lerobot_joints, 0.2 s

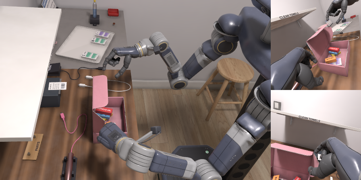R joints 13 34 -21 114 16 -70 30, 576 -94 212, 51 45 -73, 85 -12 52, 29, tips 15 16 124, 15 77 125, 6 43 75, -10 40 66, -21 39 59. L joints 29 49 -18 76 70 -92 -35, 575 173 125, 2 -43 -90, -64 69 -34, 29, tips 15 -16 124, 15 -77 125, 7 -44 74, -10 -40 66, -21 -39 60. Torso joints 463. Base. Camera 622 748 904, -13 -72 -68, -99 9 10
{"right_j1.pos": 12.7, "right_j2.pos": 33.9, "right_j3.pos": -20.6, "right_j4.pos": 113.8, "right_j5.pos": 16.0, "right_j6.pos": -70.2, "right_j7.pos": 29.6, "right_grip.pos": 30, "right_thumb_x.pos": 14.8, "right_thumb_y.pos": 16.3, "right_thumb_z.pos": 124.5, "right_index_x.pos": 15.3, "right_index_y.pos": 76.8, "right_index_z.pos": 125.4, "right_middle_x.pos": 6.5, "right_middle_y.pos": 43.4, "right_middle_z.pos": 74.8, "right_ring_x.pos": -9.7, "right_ring_y.pos": 40.5, "right_ring_z.pos": 65.7, "right_little_x.pos": -21.1, "right_little_y.pos": 38.7, "right_little_z.pos": 59.4, "left_j1.pos": 28.8, "left_j2.pos": 49.3, "left_j3.pos": -17.9, "left_j4.pos": 75.8, "left_j5.pos": 69.8, "left_j6.pos": -91.7, "left_j7.pos": -35.2, "left_grip.pos": 30, "left_thumb_x.pos": 14.6, "left_thumb_y.pos": -16.3, "left_thumb_z.pos": 124.3, "left_index_x.pos": 15.2, "left_index_y.pos": -76.9, "left_index_z.pos": 125.1, "left_middle_x.pos": 6.6, "left_middle_y.pos": -43.7, "left_middle_z.pos": 74.3, "left_ring_x.pos": -9.9, "left_ring_y.pos": -40.3, "left_ring_z.pos": 66.3, "left_little_x.pos": -21.4, "left_little_y.pos": -38.7, "left_little_z.pos": 59.9, "t1.pos": 463.4, "forward.pos": 0.0, "left.pos": 0.0, "turn_left.pos": 0.0}

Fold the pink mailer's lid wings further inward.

{"right_j1.pos": 16.6, "right_j2.pos": 36.8, "right_j3.pos": -15.8, "right_j4.pos": 107.7, "right_j5.pos": 29.9, "right_j6.pos": -72.7, "right_j7.pos": 27.5, "right_grip.pos": 30, "right_thumb_x.pos": 14.9, "right_thumb_y.pos": 16.6, "right_thumb_z.pos": 123.9, "right_index_x.pos": 15.3, "right_index_y.pos": 76.8, "right_index_z.pos": 125.7, "right_middle_x.pos": 6.4, "right_middle_y.pos": 43.5, "right_middle_z.pos": 74.3, "right_ring_x.pos": -9.7, "right_ring_y.pos": 40.5, "right_ring_z.pos": 65.7, "right_little_x.pos": -20.9, "right_little_y.pos": 38.6, "right_little_z.pos": 58.8, "left_j1.pos": 27.7, "left_j2.pos": 50.1, "left_j3.pos": -15.4, "left_j4.pos": 71.7, "left_j5.pos": 69.9, "left_j6.pos": -89.3, "left_j7.pos": -26.0, "left_grip.pos": 30, "left_thumb_x.pos": 14.7, "left_thumb_y.pos": -16.7, "left_thumb_z.pos": 124.2, "left_index_x.pos": 14.9, "left_index_y.pos": -77.6, "left_index_z.pos": 124.7, "left_middle_x.pos": 6.6, "left_middle_y.pos": -43.7, "left_middle_z.pos": 74.5, "left_ring_x.pos": -9.9, "left_ring_y.pos": -40.3, "left_ring_z.pos": 65.7, "left_little_x.pos": -21.2, "left_little_y.pos": -38.6, "left_little_z.pos": 60.0, "t1.pos": 463.4, "forward.pos": 0.0, "left.pos": 0.0, "turn_left.pos": 0.0}
